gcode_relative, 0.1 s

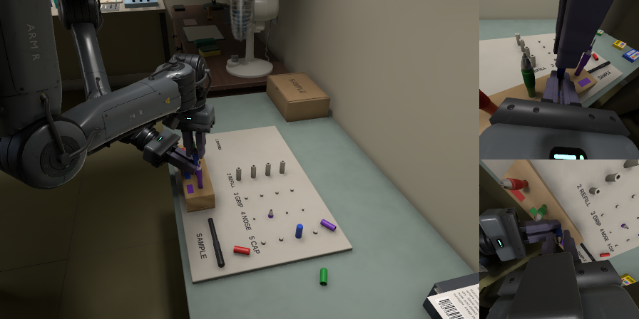R 213 -17 912, 0 0 -100, 91 -41 0, 19. L 204 -11 860, 77 -55 -34, -58 -81 0, 11. Base. Camera 176 -724 1409, 17 78 -60, 98 -20 0

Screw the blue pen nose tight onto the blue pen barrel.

T1 G91 G1 X-0.6 Y0.2 Z0.1 A0.0 B-0.1 C12.1 S19.5
T2 G91 G1 X0.0 Y0.0 Z0.0 A0.0 B0.0 C0.0 S0.0
